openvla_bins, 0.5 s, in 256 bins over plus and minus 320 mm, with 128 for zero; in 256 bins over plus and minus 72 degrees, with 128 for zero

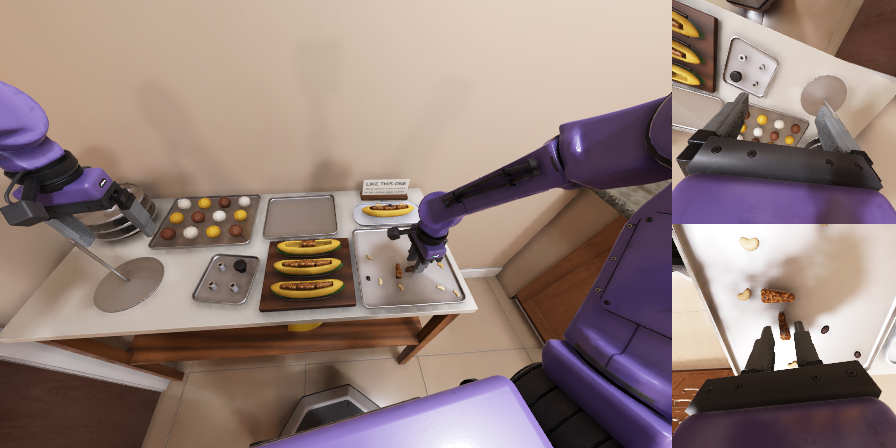R 223 110 634, 0 67 74, -18 -73 66, 29. L -407 16 422, 0 67 74, -98 16 -15, 94. Base. Camera 591, 0 -67 -74

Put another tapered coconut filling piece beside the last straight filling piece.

128 131 131 128 128 128 79 128 128 128 128 128 128 255 128 128 128
